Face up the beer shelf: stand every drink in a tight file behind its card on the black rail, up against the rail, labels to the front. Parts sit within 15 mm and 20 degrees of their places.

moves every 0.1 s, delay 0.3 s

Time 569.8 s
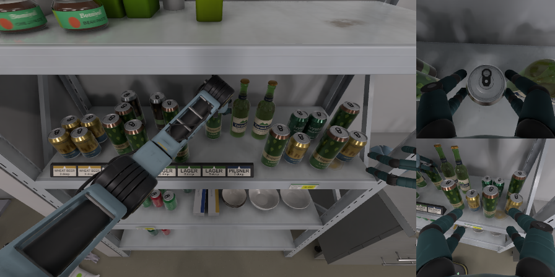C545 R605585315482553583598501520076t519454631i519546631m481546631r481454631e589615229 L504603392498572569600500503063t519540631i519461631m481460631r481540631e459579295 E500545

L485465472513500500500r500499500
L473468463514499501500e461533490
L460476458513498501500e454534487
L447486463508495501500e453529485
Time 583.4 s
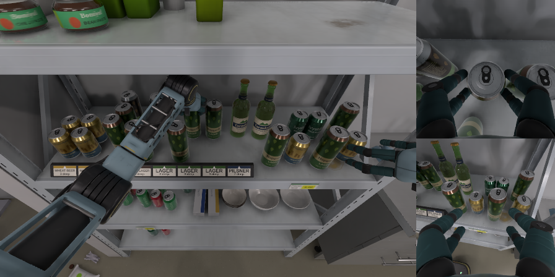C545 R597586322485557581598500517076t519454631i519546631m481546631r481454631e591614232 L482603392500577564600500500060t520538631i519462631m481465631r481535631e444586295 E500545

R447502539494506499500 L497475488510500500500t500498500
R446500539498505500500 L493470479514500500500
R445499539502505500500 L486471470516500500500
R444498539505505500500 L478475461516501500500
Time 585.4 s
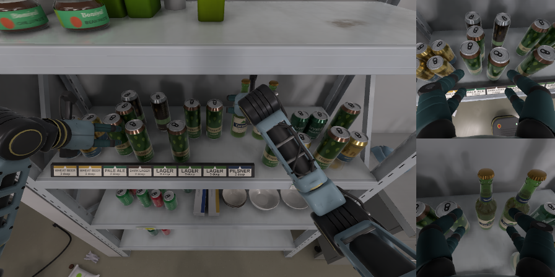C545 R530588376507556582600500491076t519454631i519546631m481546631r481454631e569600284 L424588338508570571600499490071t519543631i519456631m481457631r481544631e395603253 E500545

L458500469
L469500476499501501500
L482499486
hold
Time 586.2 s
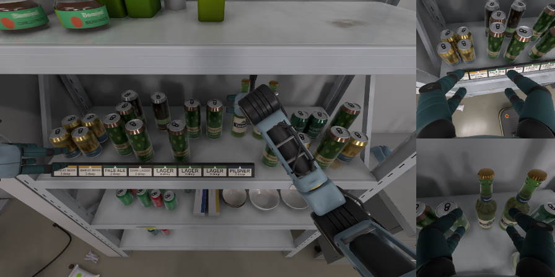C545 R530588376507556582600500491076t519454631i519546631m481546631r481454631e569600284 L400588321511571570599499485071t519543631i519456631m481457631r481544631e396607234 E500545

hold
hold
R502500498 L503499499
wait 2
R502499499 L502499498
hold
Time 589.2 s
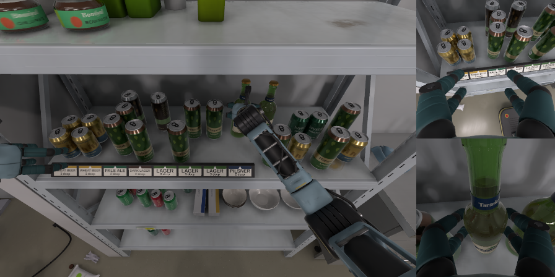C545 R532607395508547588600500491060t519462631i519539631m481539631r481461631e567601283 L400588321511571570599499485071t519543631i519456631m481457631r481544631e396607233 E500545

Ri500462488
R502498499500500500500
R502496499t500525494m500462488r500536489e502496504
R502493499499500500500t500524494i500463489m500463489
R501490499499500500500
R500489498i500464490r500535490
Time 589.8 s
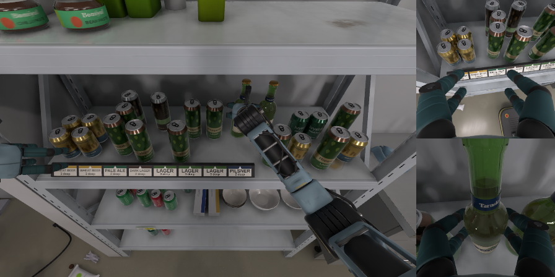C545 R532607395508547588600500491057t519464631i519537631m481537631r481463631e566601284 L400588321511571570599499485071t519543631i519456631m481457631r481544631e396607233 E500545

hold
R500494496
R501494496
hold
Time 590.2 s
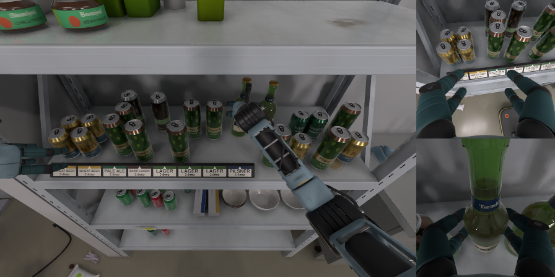C545 R532606395508549587600500490056t519464630i519537631m481537631r481463631e567599284 L400588321511571569599500485071t519543631i519456631m481457631r481544631e396607232 E500545

Rt500523495i500465490m500464490r500534490
R500497497
R499497492500503500500
R497497487500507500500
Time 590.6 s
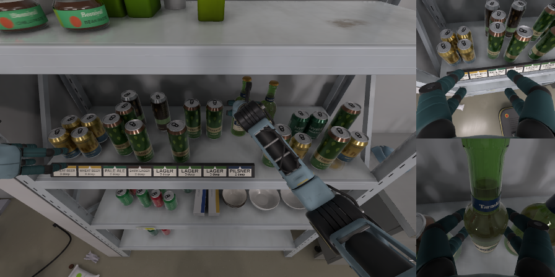C545 R532604395508548587600500491057t519464630i519537631m481537631r481463631e567599284 L400588321511571569599499485071t519543631i519456631m481457631r481544631e396607233 E500545

R496498482500510500500
R495498480500512500500
R494498477500514500500
R492498474500516500500
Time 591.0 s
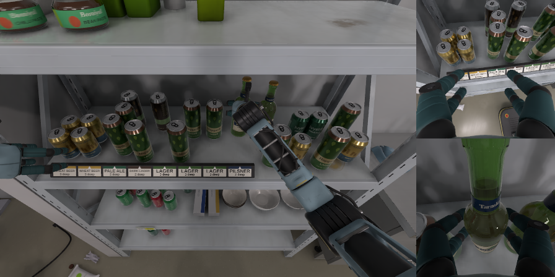C545 R532604394510549587599500489057t519464631i519537631m481538631r481463631e566600284 L400588321511571569599500485071t519543631i519456631m481457631r481544631e396607233 E500545

R491498470500519500500
R491498468500520500500
R492498471501518500500e480500500
R494500476501515500500
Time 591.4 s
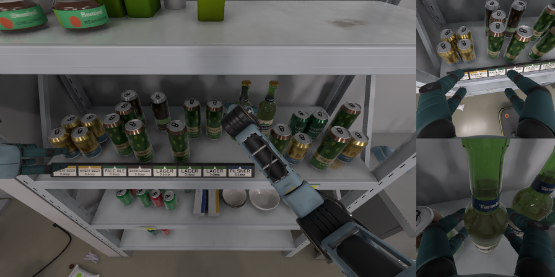C545 R530605387524549584596500473057t519464631i519537631m481537631r481463631e561602283 L400588321511571569599500485071t519543631i519456631m481457631r481544631e396607233 E500545

R497503484
R499506491500505500500
R500505495
hold
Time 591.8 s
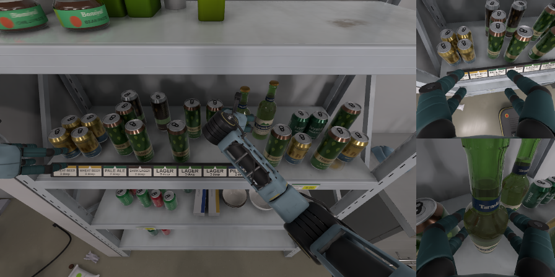C545 R527605378541548578589500453057t519464631i519537631m481537631r481463631e555603282 L400588321511571569599499486071t519543631i519456631m481457631r481544631e396607233 E500545

hold
R501500498t500517497i500473494m500472494r500526494
Rt500506499i500491499m500490499r500509499
Rt500499500i500501500m500501500r500499500
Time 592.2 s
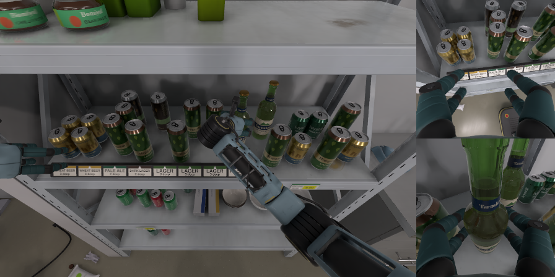C545 R527607376544548576586500450057t519464631i519537631m481538631r481463631e553603281 L400588321511571569599500485071t519543631i519456631m481457631r481544631e396607233 E500545

R502499498t500497500i500503500m500503500r500497500
R502498498t500496500i500505500m500505500r500495500
R501497497t500489500i500510500m500511500r500490500
R499492493t500489500i500508500m500508500
R495485487499500501500t500494501m500505500r500494500
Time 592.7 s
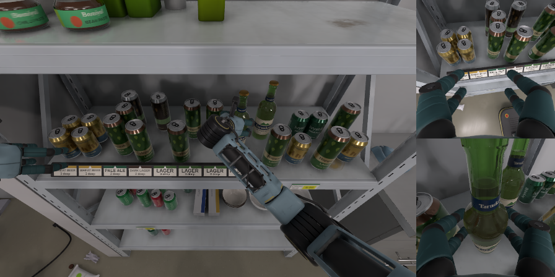C545 R527607376544548576586500450061t519462631i519539631m481540631r481461631e553603282 L400588321511571570599499485071t519543631i519456631m481457631r481544631e396607233 E500545

R490473480497499501500r500498500
R486464474496497502500
R483463474495492502500t500501500
R482467476494487503500e498495504
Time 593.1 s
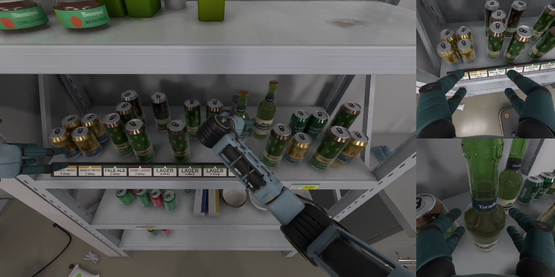C545 R526605375544549576586500450080t519451631i519547631m481548631r481453631e553603281 L400588321511571570599499485071t519543631i519456631m481457631r481544631e396607233 E500545

R482474481494483503500
R483481484494480502500
R482487487494478502500
R481492488495477501500
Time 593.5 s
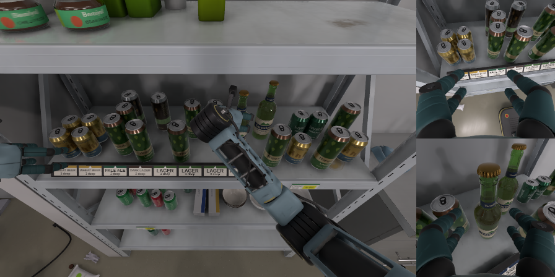C545 R520593367536554576590500457079t519452631i519548631m481548631r481452631e551603282 L400588321511571570599499485071t519543631i519456631m481457631r481544631e396607234 E500545

R478495489495476501500
R477497489496476500500
R475499487496476500500
R474499486497476500500e503501499
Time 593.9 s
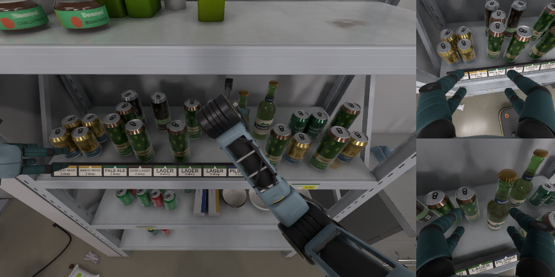C545 R513589362516560578598500480079t519452631i519548631m481548631r481452631e552603282 L400588321511571570599500485071t519543631i519456631m481457631r481544631e396607233 E500545

R472499485497476500500e503501500
R471499485497476500500e501500501
R470499484498476500500e499500500
R470499483498477500500e498500500
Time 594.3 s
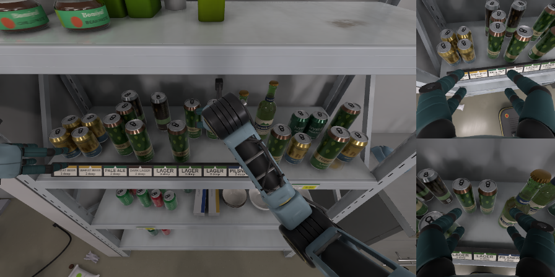C545 R505588359497563577600499505079t519452631i519548631m481548631r481452631e553604281 L400588321511571570599499485071t519543631i519456631m481457631r481544631e396607234 E500545

R470499484499477501500
R472499485499479501500
R478499488500483501500
R484499490500487500500
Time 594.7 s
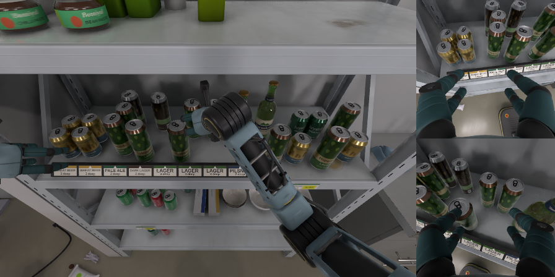C545 R493588353474566571594499535079t519452631i519548631m481548631r481452631e553604281 L400588321511571569599499485071t519543631i519456631m481457631r481544631e396607234 E500545

hold
R497500496
R500500498
hold
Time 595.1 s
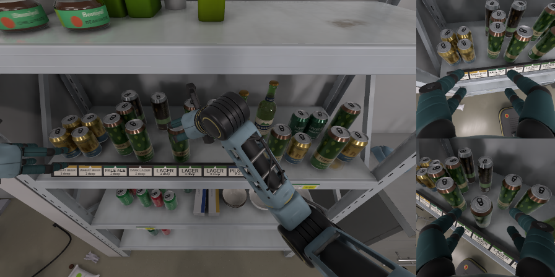C545 R484588349460566563584500554079t519452631i519548631m481548631r481452631e552604281 L400588321511571570599499485071t519543631i519456631m481457631r481544631e396607234 E500545

hold
R497503505499500500500
R493508511498500500500
R487515518498499499500
R484521522497499499500
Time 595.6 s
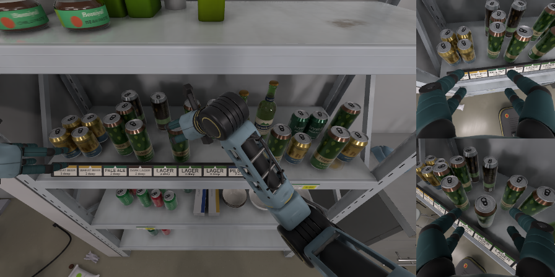C545 R483588349458566562582500557079t519452631i519548631m481548631r481452631e551604281 L400588321511571570599499485071t519543631i519456631m481457631r481544631e396607234 E500545

R484526523497499498500
R486528521
R490526515499500499500
R494521509
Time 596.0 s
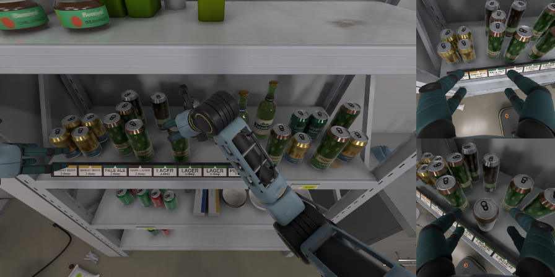C545 R479593354458568560582500557079t519452631i519548631m481548631r481452631e549602283 L400588321511571570599500486071t519543631i519456631m481457631r481544631e396607234 E500545

R498513504
hold
R501502499500500500500
hold
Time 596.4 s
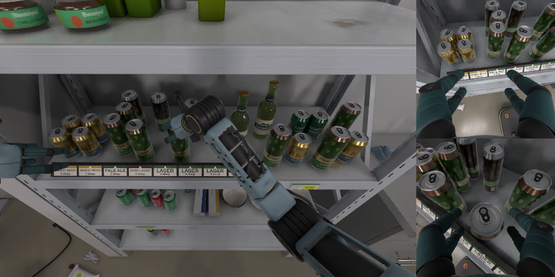C545 R475601360459571558582500557079t519452631i519548631m481548631r481452631e546601283 L400588321511571569599499486071t519543631i519456631m481457631r481544631e396607233 E500545

hold
hold
Rt500511500i500489500m500489500r500512500
hold
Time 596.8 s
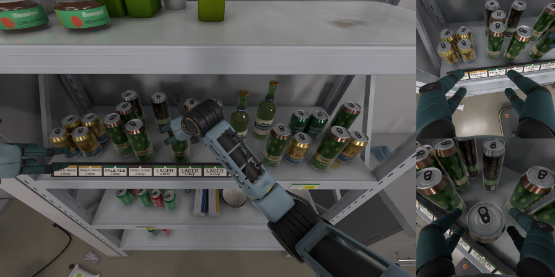C545 R474603361459571558582500557079t519452631i519548631m481548631r481452631e546601283 L400588321511571570599499485071t519543631i519456631m481457631r481544631e396607234 E500545

Rt500511500i500489500m500489500r500512500
Rt500500499i500499500m500499500r500501500
Rt500505499i500492499m500492499r500508499
Rt500512498i500482497m500482497r500518497
Rt500520496i500471493m500471493r500529493
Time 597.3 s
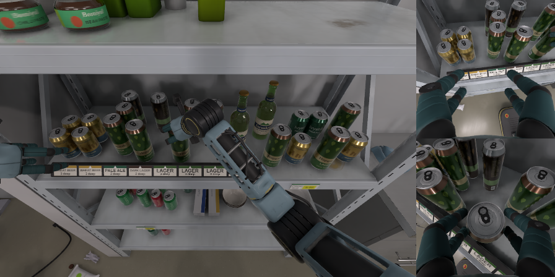C545 R474603361459571558582500557059t519462631i519538631m481539631r481462631e546601283 L400588321511571570599499485071t519543631i519456631m481457631r481544631e396607234 E500545

Ri500472493m500471493r500529493
R501498499
R501496499
R501493499499500499500
R501491498
R501490498
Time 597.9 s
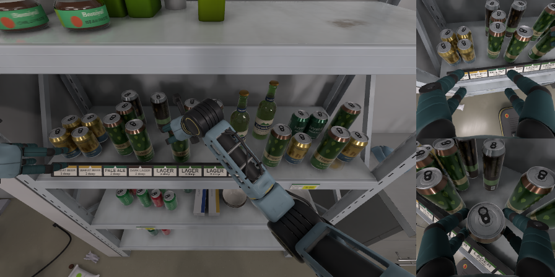C545 R474603361459571558582500557052t519466630i519535631m481536631r481465631e546601283 L400588321511571570599499485071t519543631i519456631m481457631r481544631e396607234 E500545

hold
hold
R502496497
hold
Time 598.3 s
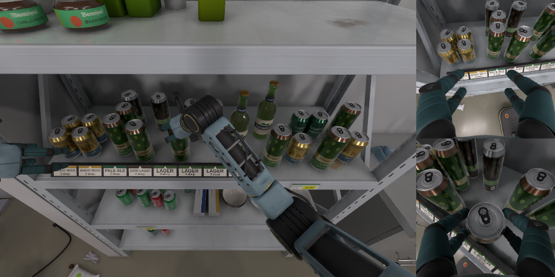C545 R474602361460572557582500557052t519467630i519535631m481536631r481465631e545600283 L400588321511571569599499485071t519543631i519456631m481457631r481544631e396607233 E500545

hold
R504498498500504500500
R506498497500507500500
R508498496500511500500e499500499
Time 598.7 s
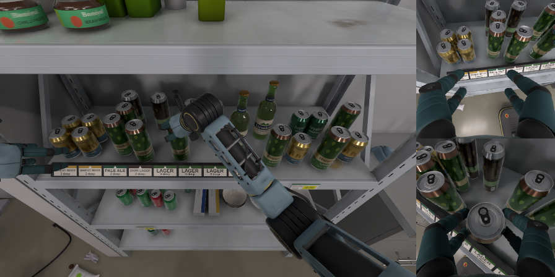C545 R474601361460572557582500557052t519467630i519535631m481536631r481465631e545599284 L400588321511571569599499485071t519543631i519456631m481457631r481544631e396607233 E500545

R510498496500514500500e498501499
R511498496500516500500e497501498
R512499497500517500500e495501498
R515498498500520500500e495500498
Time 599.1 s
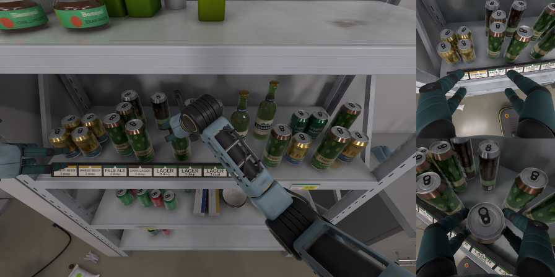C545 R475601360464572559586500552052t519467630i519535631m481536631r481465631e545600283 L400588321511571569599499485071t519543631i519456631m481457631r481544631e396607233 E500545

R519499500500522500500
R522498502500523500500
R525498505500523500500
R528498509501523500500
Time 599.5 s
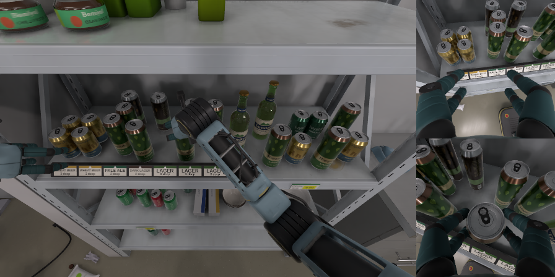C545 R479601360476572565594500534052t519467630i519535631m481536631r481465631e544600282 L400588321511571569599499485071t519543631i519456631m481457631r481544631e396607233 E500545

R531498512501524500500
R533498516500524500500
R533498519500524500500
R531498520500522500500
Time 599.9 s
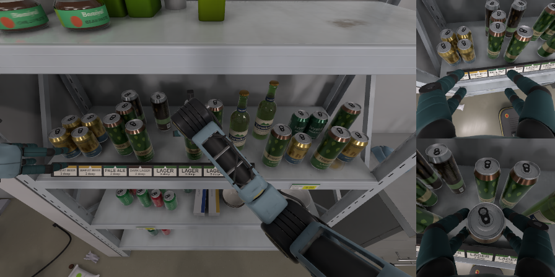C545 R488601362494572569600500508052t519467630i519535631m481536631r481465631e542600282 L400588321511571569599499485071t519543631i519456631m481457631r481544631e396607233 E500545

R528498520500519499500
R522499517501515499500
R516500512501510499500
R509504506501506500500
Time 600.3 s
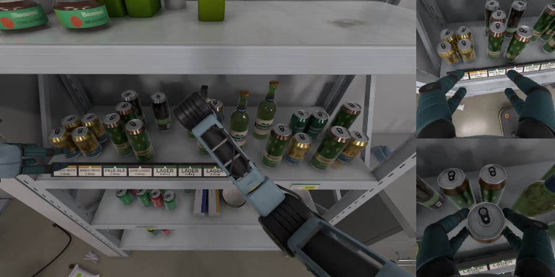C545 R498601369513572568598501480052t519467630i519535631m481536631r481465631e540597284 L400588321511571570599500485071t519543631i519456631m481457631r481544631e396607233 E500545

R505505502
R502505500
hold
R501500498
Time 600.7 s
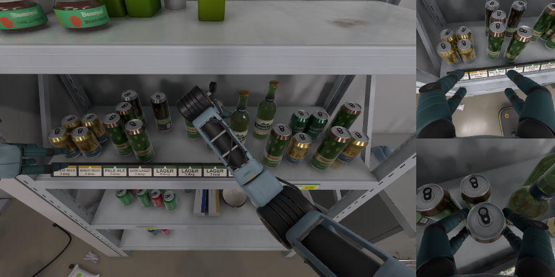C545 R505602374524572565594500466052t519467630i519535631m481536631r481465631e539594286 L400588321511571569599499485071t519543631i519456631m481457631r481544631e396607233 E500545

hold
hold
Rt499512498i500479496m500479496r500522496
Rt500504499i500493499m500493499r500507499
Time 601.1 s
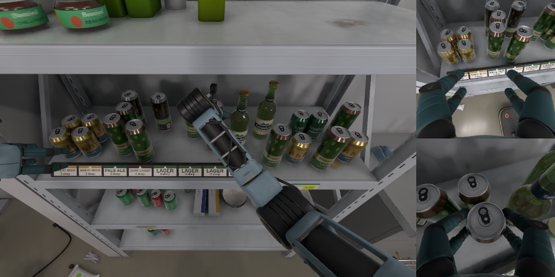C545 R505603375524572566594500465052t519467630i519535631m481536631r481465631e539594286 L400588321511571570599499485071t519543631i519456631m481457631r481544631e396607233 E500545

Rt500499500i500501500m500501500r500499500
R502499499t500497500i500503500m500503500r500497500
Rt500495500i500505500m500505500r500495500
R501497498t500491500i500508500m500508500r500492500
R501490495501500500500t499492501m500506500r500494500
R500481492503500499500t499495501i500504500m500503500e503498502
R503472485507499497500t500499501i500501500r500499500e508502501
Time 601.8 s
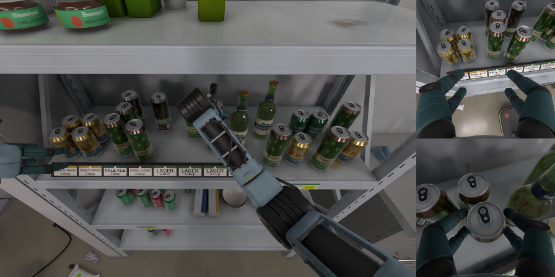C545 R505603375524572565594500465059t519463630i519538631m481539631r481462631e539594287 L400588321511571570599499485071t519543631i519456631m481457631r481544631e396607233 E500545

R508467478510498496500t500501500
R519469470510496496500
R532475465508494497500
R546484464503492499500
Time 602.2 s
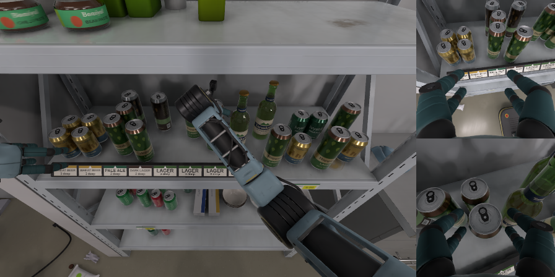C545 R505598373525569568594500466072t518456631i519544631m481544631r481456631e540594287 L400588321511571569599499485071t519543631i519456631m481457631r481544631e396607233 E500545

R557491466497491501500e545523484
R563495468493490501500e546519483
R565498468492489501500e545515482
R565499468492489501500e543514479
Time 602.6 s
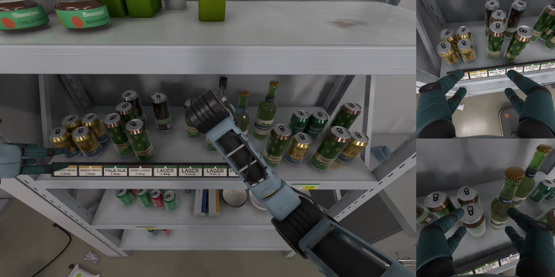C545 R513589363522561576596500472071t519457631i519544631m481544631r481456631e550601283 L400588321511571569599499485071t519543631i519456631m481457631r481544631e397607234 E500545

R565499469493489500500e542512476
R563499470495490500500e539511474
R559499472497491499500e535509472
R548500476499493499500e528507475
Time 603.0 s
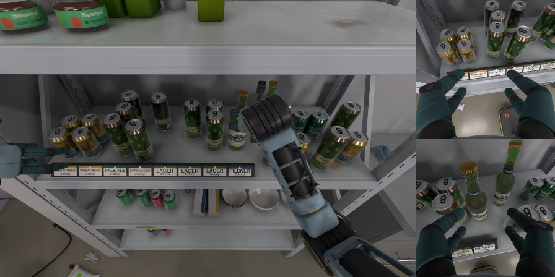C545 R531588354512566574599501484071t519457631i519544631m481544631r481456631e565608277 L400588321511571570599499485071t519543631i519456631m481457631r481544631e396607234 E500545

R535500482499495499500
R521500489
hold
hold
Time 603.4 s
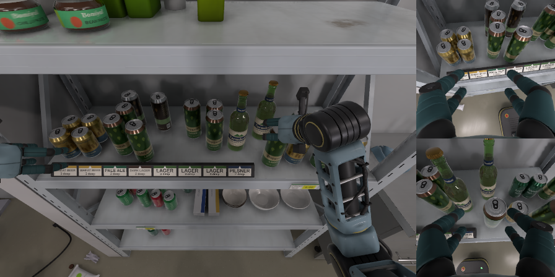C545 R552588343502570571600501497071t519457631i519544631m481544631r481456631e577611267 L400588321511571570599499485071t519543631i519456631m481457631r481544631e396607234 E500545

hold
R501499499500500500500
hold
hold
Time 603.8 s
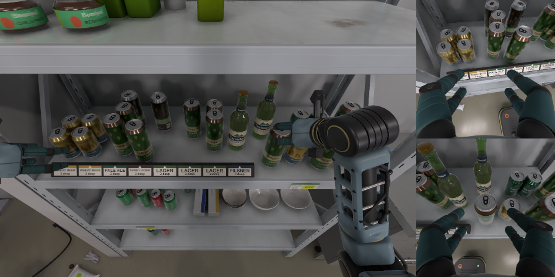C545 R557588341500571571600500499071t519457631i519544631m481544631r481456631e580612265 L400588321511571569599499485071t519543631i519456631m481457631r481544631e396607234 E500545

R501504505t500496500i500503500m500503500r500497500
R501509513
R501516522
R501521528t500499500
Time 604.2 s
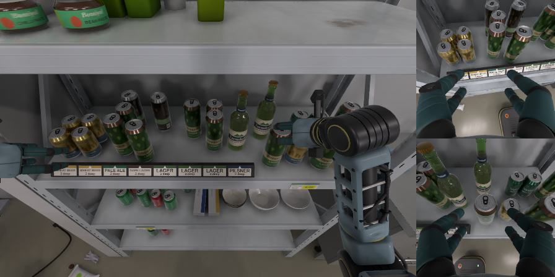C545 R557588341500571571600500499071t519457631i519544631m481544631r481456631e580612265 L400588321511571570599500485071t519543631i519456631m481457631r481544631e396607234 E500545

R501527529
R501530526
R501527518
R501521511
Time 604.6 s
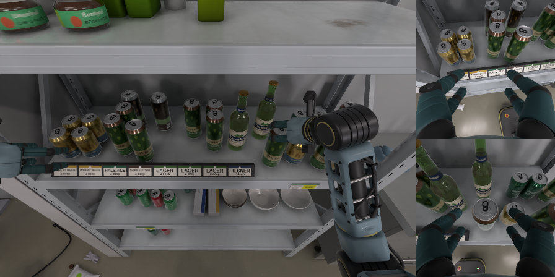C545 R558593349500571570600500499077t519453631i519547631m481546631r481454631e579612265 L400588321511571570599500485071t519543631i519456631m481457631r481544631e396607234 E500545

R501513505
hold
hold
hold
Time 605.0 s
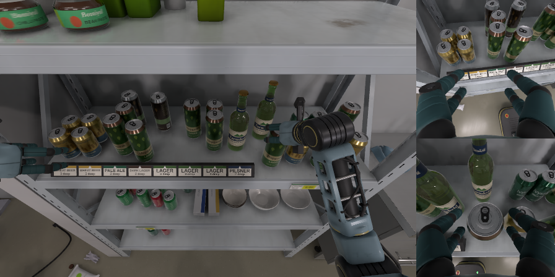C545 R558602355500571571600500499077t519453631i519547631m481546631r481454631e578613263 L400588321511571570599500485071t519543631i519456631m481457631r481544631e396607234 E500545

hold
Rt500512500i500488500m500488500r500512500
hold
Rt500512500i500488500m500488500r500512500
Rt500502500i500496500m500496500r500504500
